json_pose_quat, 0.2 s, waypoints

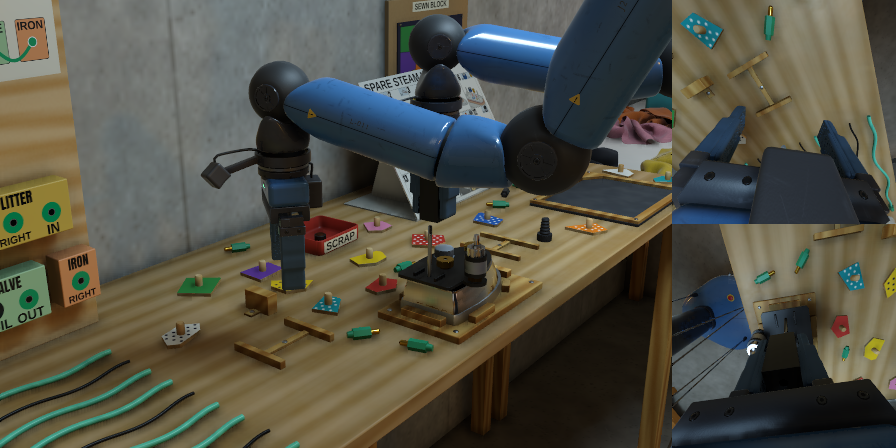R 451 209 183, 0 0 -100, 98 20 0, 34. L 496 434 142, 0 0 -100, -88 48 0, 94. Base. Camera -308 1007 536, 73 -60 -33, -64 -77 -2
{"right": {"position": [0.451, 0.209, 0.183], "rotation": [0.001, -0.630, -0.776, 0.001], "gripper": 0.034}, "left": {"position": [0.496, 0.434, 0.142], "rotation": [0.000, 0.512, -0.859, 0.002], "gripper": 0.094}, "base": [0.000, 0.000, 0.000]}

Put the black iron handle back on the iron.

{"right": {"position": [0.451, 0.213, 0.183], "rotation": [-0.001, -0.633, -0.774, 0.001], "gripper": 0.024}, "left": {"position": [0.488, 0.442, 0.141], "rotation": [0.001, 0.512, -0.859, 0.000]}}
